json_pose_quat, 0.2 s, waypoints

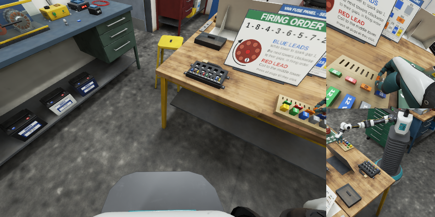R 447 -751 41, 13 18 -98, 81 -59 0, 6, tips 15 32 124, 15 61 125, 7 45 63, -10 43 56, -22 42 51. Base. Camera 101 -8 531, 59 0 -81, -1 -100 0
{"arm": {"position": [0.447, -0.751, 0.041], "rotation": [0.050, -0.886, -0.450, -0.098], "gripper": 0.006, "thumb": [0.015, 0.032, 0.124], "index": [0.015, 0.061, 0.125], "middle": [0.007, 0.045, 0.063], "ring": [-0.010, 0.043, 0.056], "little": [-0.022, 0.042, 0.051]}, "base": [0.000, 0.000, 0.000]}

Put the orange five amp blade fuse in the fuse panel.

{"arm": {"position": [0.446, -0.751, 0.050], "gripper": 0.000, "thumb": [0.016, 0.040, 0.122], "index": [0.017, 0.053, 0.123], "little": [-0.021, 0.042, 0.051]}}
